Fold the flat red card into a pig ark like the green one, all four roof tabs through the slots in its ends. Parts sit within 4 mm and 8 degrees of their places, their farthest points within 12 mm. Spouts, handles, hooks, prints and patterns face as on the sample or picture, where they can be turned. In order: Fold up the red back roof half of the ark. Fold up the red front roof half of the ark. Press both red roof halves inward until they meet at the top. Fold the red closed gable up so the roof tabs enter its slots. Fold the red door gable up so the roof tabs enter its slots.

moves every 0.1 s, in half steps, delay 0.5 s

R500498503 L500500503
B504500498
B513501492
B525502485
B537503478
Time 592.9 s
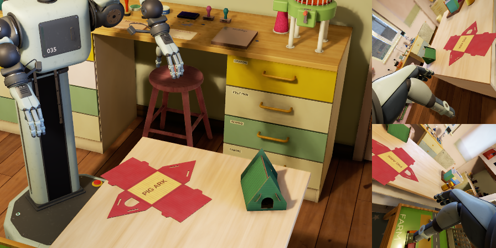C531 R393710601500600500558499419080t513490603i518589604m503590605r489590602e317638641 L483706682500600500442501581080t513510603i518411604m503411605r489410602e424614730

B545503473
B549503471
B549503471
B544503473
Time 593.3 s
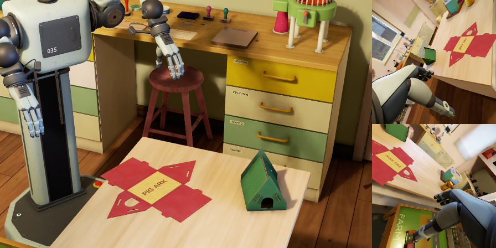C531 R393709599501600499557499418080t513490603i518589604m503590605r489590602e318638639 L483705678501600499443501582080t513510603i518411604m503411605r489410602e425614728

B536502478
B526502484
B514501492
hold
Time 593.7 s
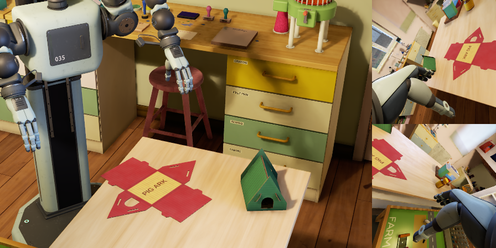C531 R395710581500600500550500414080t513490603i518589604m503590605r489590602e322638630 L491706653500600500450500587080t513510603i518411604m503411605r489410602e436614710

hold
hold
hold
hold
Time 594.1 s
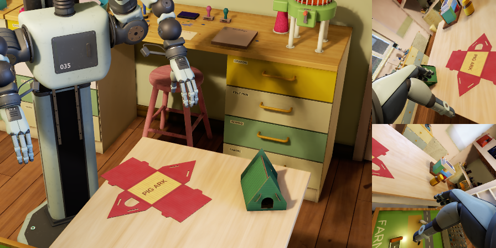C531 R394710569500600500545500411080t513490603i518589604m503590605r489590602e324638622 L495706635500600500455500589080t513510603i518411604m503411605r489410602e443614694

hold
hold
hold
L500498504
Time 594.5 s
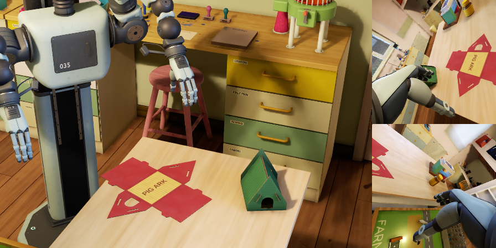C531 R393709571501600499545499411080t513490603i518589604m503590605r489590602e324638621 L494705636501600499455501589080t513510603i518411604m503411605r489410602e444614693

Li499500500m500507500r500502500
Li497500500m500525495r500521501
Li496500500m501545478r501546487
Li496500500m502543461r502550465
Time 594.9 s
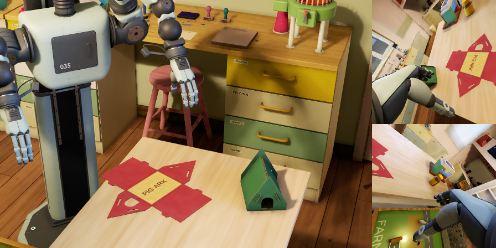C531 R394710570500600500545500411080t513490603i518589604m503590605r489590602e325638621 L495706635500600500455500589080t513510603i518411604m503411605r489410602e444614693

R501498503 Li498500500m500526465r502533455
Lm500508482
Lm501502494
Lm501500496r500500495
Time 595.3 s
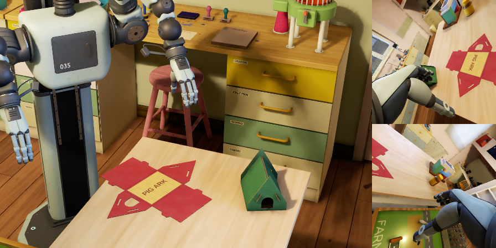C531 R394710570500600500545500411080t513490603i518589604m503590605r489590602e325638621 L495706636500600500455500589078t513510603i516411604m504428603r489423603e444614693

hold
Ri499500500m500493500r500498500 Lm500500498
Ri497500500m500474495r500479500
Ri496500500m501455478r501454487
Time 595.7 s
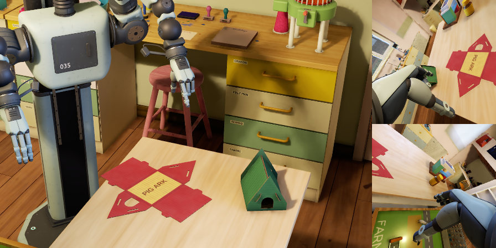C531 R394710570500600500545500411080t513490603i518589604m503590605r489590602e325638621 L495706636500600500455501589060t513511603i513411604m504463566r492466558e444614693

Ri496500500m502457461r502450465
Rm501475464r502467455
Rr501490469
Rm501498492r501499486
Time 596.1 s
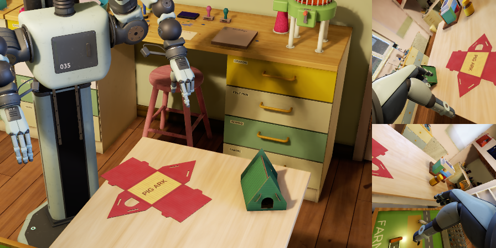C531 R394710570500600500545500411080t513490603i517589604m503585605r489588602e325638621 L495706636500600500455501589061t513511603i513411604m505463562r492466555e444614693

Rr500500495
R503498506500498500500t500502500i500496501m500500499 L502500496t500498501i499502501
R517500520498490499500t500501501i500495502 L506506476502500501500t500495501i499505501e525502491
R534502534497480496500t500509503i500490503m500500499r500500499 L511512454504500502500t500492501i500508500e542506479
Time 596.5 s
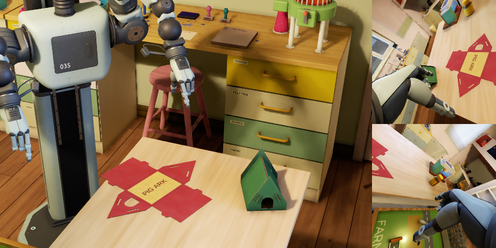C531 R394710570500600500545500411061t513490603i513589604m505538567r491534564e325638621 L495706636500600500455501589061t513511603i513411604m505463562r492466555e444614693

R548504546496470495500t500502501i500499500m500500501 L516518431505500503500t500490497i500510495e554514465
R557508555496464495500m500500501 L518524419505500503500t500490494i500510491e550524447
R560512559497464494500i500504499r500500501 L519530417504500502500t500493494i500509488
R560516561497464494500 L518534419504500502500i500509491
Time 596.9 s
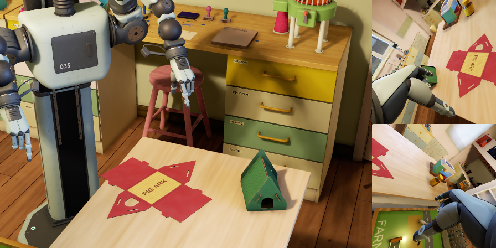C531 R394710570500600500546499411058t513491603i513587605m505537562r491534556e325638621 L495706635500600500455500589059t513510603i513413604m505463562r492466555e444614692

R561522564495462493500m500500499 L514538422504500502500i501509495
R563526565495462493500 L515544424504498502500t499504490i500503498
R568534568497464494500 L516548427t499501488i500503499
R572542570496464495500 L515552429502500501500t500495491i500502500
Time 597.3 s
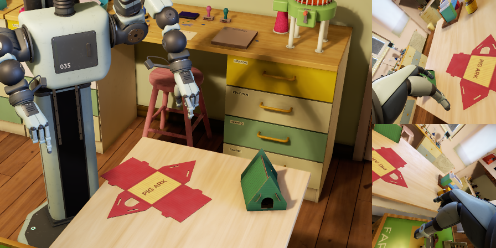C531 R405711580504600497565495424053t513493604i513581606m505537563r492534555e325639620 L498711619498600504455496589037t514495603i513427598m505463562r492466555e454617685

R574550573496466495500 L515558433t500492494i500502500
R575558576497470494500e582532460 L515560438502500501500t500498500i500502500
R574564573498476495500e593538461 L512562443t500493500i501509498m500500498r500500498
R572568570497482496500e605542467 L509560448t501497499i500499500m500501500r500500501
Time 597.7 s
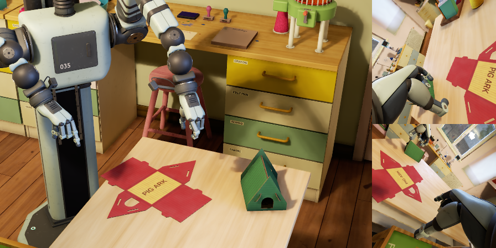C531 R418717593510599495583489445055t513493604i513585605m505537562r492534556e330640616 L501719602496600507455492589032t513494598i513435591m505463562r492466555e461627671

R564566563499490497500 L508556459t501493497i501503499m500500499r500500499
R552564555 L506550472t500499499i499495501m500500501r500500501
R540560544500498500500 L504546480
R531558532 L503544481
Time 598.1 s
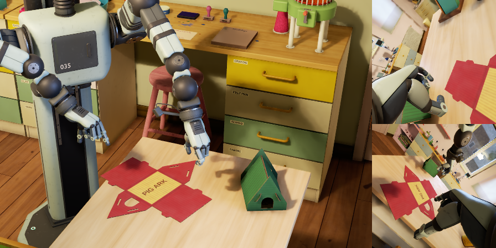C531 R435729608514599495593485466055t513493604i513585605m505537562r492534556e345643609 L504732587495599509455490589025t513489592i514438591m505463562r492466555e468641660

R522550523 L503540486t500501500
R516538517 L501532489
R506520510
L499502502
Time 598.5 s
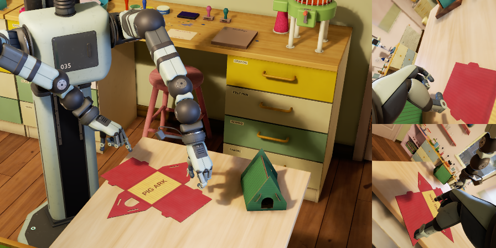C531 R448743620515599496595484472055t513493604i513585605m505537562r492534556e367652604 L506744578495599509455490589019t513483590i514439591m505463562r492466555e472655653

R499498502
hold
hold
hold
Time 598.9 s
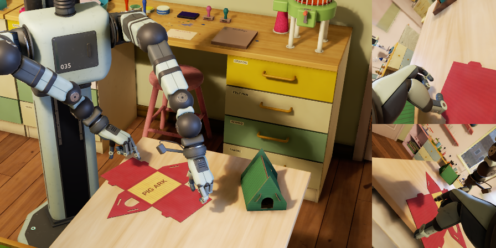C531 R453753625515599496595484473055t513493604i513585605m505537562r492534556e378660604 L506752575495600509455490589021t513484591i513437591m505463562r492466555e474665651

L498498504
hold
L496496503
hold
hold
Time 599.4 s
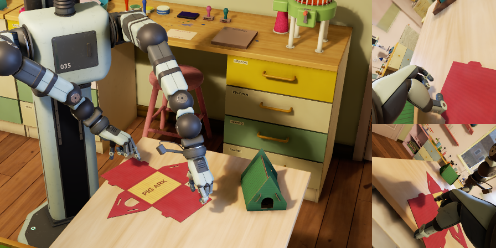C531 R453753625515599496595484473055t513493604i513585605m505537562r492534556e379661604 L506752575495600508455490589021t513484590i513437591m505463562r492466555e474666651

hold
R499504502 L501506503
R498512499 L500514504
R498518499 L501522503
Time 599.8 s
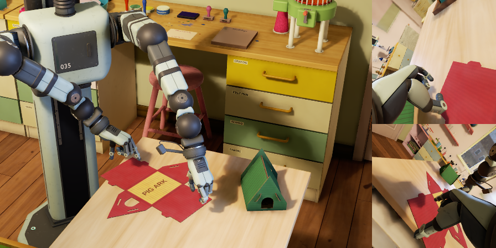C531 R453753625515599496595484473055t513493604i513585605m505537562r492534556e379661604 L506752575495600508455490589021t513484590i513437591m505463562r492466555e474665651

R500520500 L501526503
R499518502 L501524503
R499512502e497522494 L500518504
R499506502e494514494 L498508504
Re497508496
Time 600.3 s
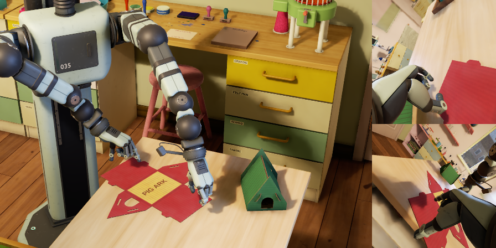C531 R453755624515599496595484473055t513493604i513585605m505537562r492534556e379662603 L506754575495600508455490589021t513484590i513437591m505463562r492466555e474666650

hold
R499500502
L499500502
R500504500 L499504502
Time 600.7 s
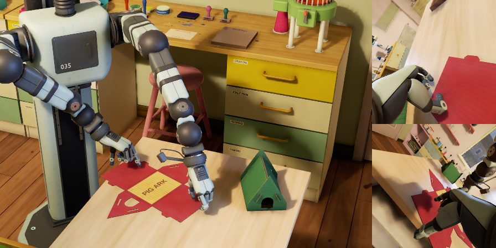C531 R453758624515599496595484473055t513493604i513585605m505537562r492534556e379666602 L507759575495600508455490589021t513484590i513437591m505463562r492466555e474670650

R500508500 L501508503
R499508502 L501508503
R499506502 L499506502
R500504500 L498502504
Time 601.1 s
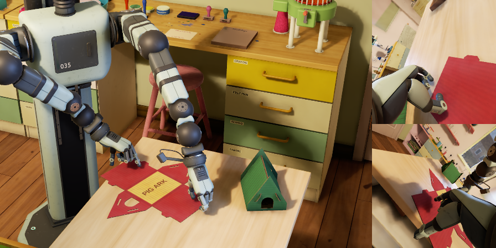C531 R453759624515599496595484473055t513493604i513585605m505537562r492534556e379667602 L507759575495600508455491589021t513484590i513437591m505463562r492466555e474670650

R500502500 L498502504
R499502502
R499502502
R499502502
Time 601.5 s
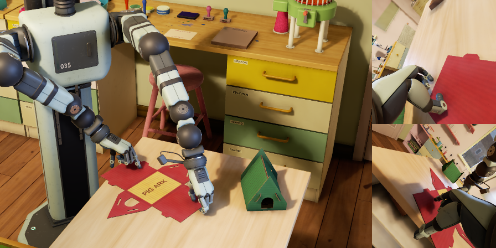C531 R453760624515599496595484473055t513493604i513585605m505537562r492534556e379668602 L507761575495600508455490589021t513484590i513437591m505463562r492466555e475672650

hold
hold
R500500500500500500500 Li500500501
Ri500499500 L494500506
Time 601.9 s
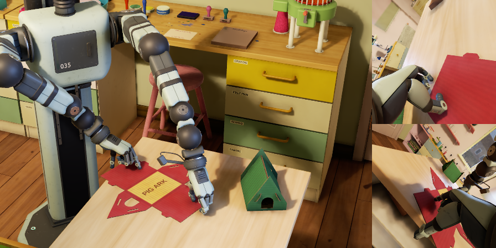C531 R453761624515599496595484473055t513493604i513585605m505537562r492534556e379669602 L507761575495600508455491589021t513484590i513437591m505463562r492466555e475672649

R503498499 L491500509
R504498497 L487502511
R504498497 L489502512
R503498499 L489502512
R503498499 L489502512
R503498499 L487502511
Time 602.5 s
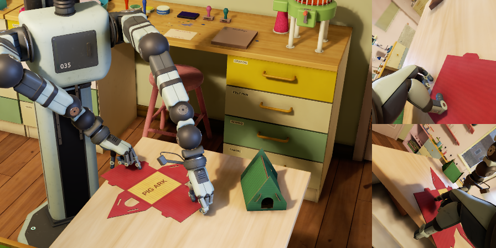C531 R453761624515599495595484473055t513493604i513585605m505537562r492534556e379669602 L507761575495600508455491589022t513484590i513436591m505463562r492466555e475672649

R503498499 L488502510
R503498499 L488502510i500502500
L491502509
Rt499503501
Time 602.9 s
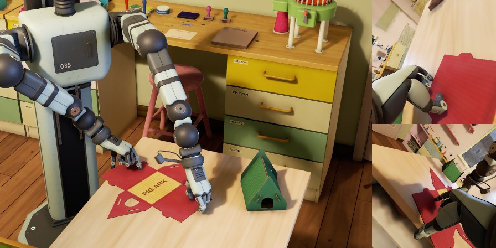C531 R454761623515599495595484473055t513493604i513585605m505537562r492534556e380669602 L505761577496600508455491589022t513484590i513436592m505463562r492466555e473670649

R501500498t499501500i500498500
Rt499506502i500493502r500500499 Li500504500
Rt499511503i500488502m500500497r500500497 Li501505500
R500498500
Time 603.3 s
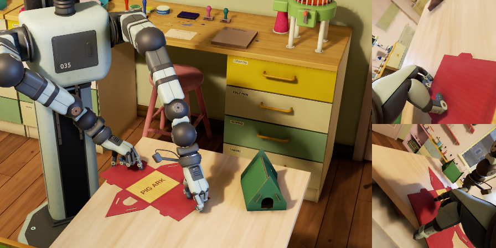C531 R454761623515599496595484473057t514491604i513585605m505537562r492534556e380669602 L503761578496600508455491589022t513484590i513435592m505463562r492466555e472668649

R501498498502500501500 L494500506499502497500i501506499
R501498498503500504500t498513503i500491501m500500497r500500498 L493498505498502495500
R502496496503500506500t498509502i500495501r500500498 L493496505498500495500
R502494496505500507500t498506501i500498500m500500497r500500498 L494492506495500493500i501508498
R505492496507500508500t497504501i501500500m500500497r500500498 L494490506493502492500
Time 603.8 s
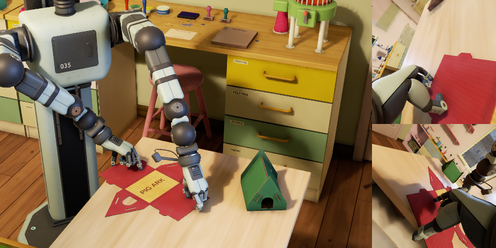C531 R454761623515599496595484473056t515490604i513581606m505537561r492534555e380669602 L503761579496600508455491589023t513485590i513434592m505463562r492466555e472667650

R505490496510500512500t497503501i500502500m500500499r500501498 L493488505491502491500e492488503
R505490496510500515500t497503501i500503500m500500501r500501499 L493486505489500487500i501509497e492486503
R505486496510500512500t498505502i500501500m500500502r500500501 L492484507490500488500e492486503
R505482496t498510503i500495500 L492482507e498486504
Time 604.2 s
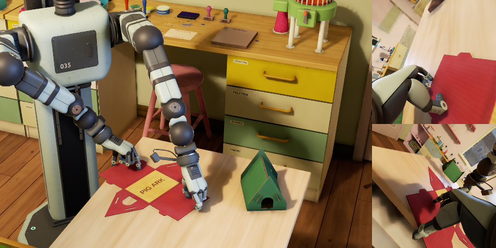C531 R454760623513599498595487473053t515491604i512578607m505537558r492534552e380667602 L503761579499600506454494589023t513485591i513434593m505463562r492466555e470666649

R505478496500500500500t497519504i500487501 L492480507502502501500i501508497e508486506
R506472494494500494500t497528505i501479500m500500498r500501498 L492476507505500507500e514484507
R508468493491500491500t496504501i500512498m500500505r500500504 L488476510508502511500e515482510
R509470491490502488500t494502500 L488478510508504511500e515484510
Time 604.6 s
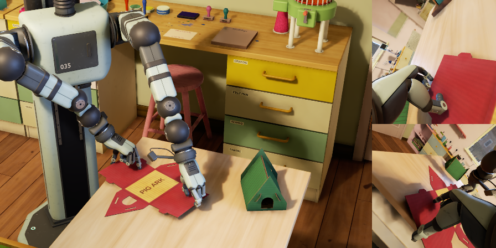C531 R455758622506600504596496472056t515489603i513578607m505537556r492535550e381664603 L503758579506600500454503589023t513485591i513435592m505463562r492466555e468663650

R508482493t492501500
Rm500500502r500500502 L493498505504502502500
Rt493509502 Li501507498
Rt493512503
